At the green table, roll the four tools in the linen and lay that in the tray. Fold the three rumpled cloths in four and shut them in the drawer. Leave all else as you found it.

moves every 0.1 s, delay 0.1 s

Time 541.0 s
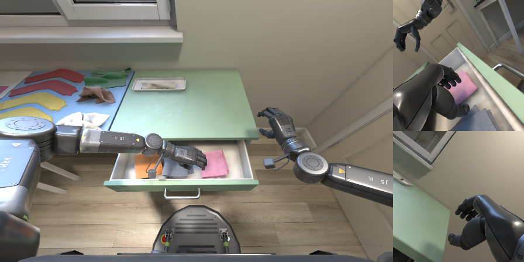C555 R568611333487570571488428568045t515517624i521577625m504577626r487577621l473579609e639567242 L504655302536593496407536510052t515487624i521419625m504419625r487419622l473416609e402577290 E500548

L504513496500502499500
L503510497
L501507498
L500503499
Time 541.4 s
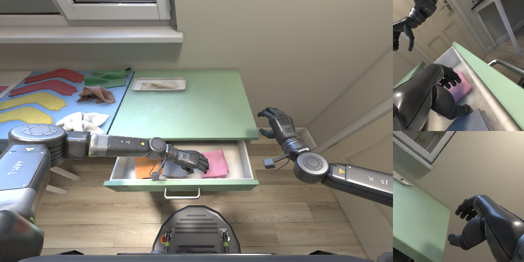C555 R568611333487570571488428568045t515517624i521577625m504577626r487577621l473579609e639567242 L505659301537593495408537512053t515487624i521419625m504419625r487419622l473416609e404582289 E500548

hold
hold
L500499499500501500500
L500500500
L500502500501501499500
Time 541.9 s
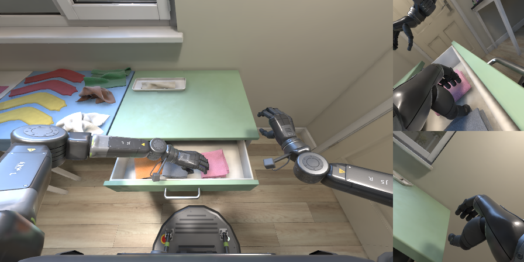C555 R568611333487570571488428568045t515517624i521577625m504577626r487577621l473579609e639567242 L505660301537593495408537513053t515487624i521419625m504419625r487419622l473416609e405582289 E500548

L500502499
L500501499
hold
hold
L499501499
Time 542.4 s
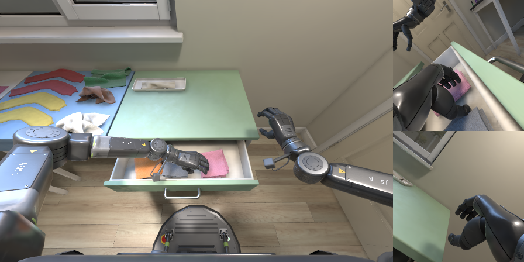C555 R568611333487570571488428568045t515517624i521577625m504577626r487577621l473579609e639567242 L506661301537593495408538513053t515487624i521419625m504419625r487419622l473416609e405583289 E500548

L498501498
L497500497
L496500497
L496501497
L496501497t501502500
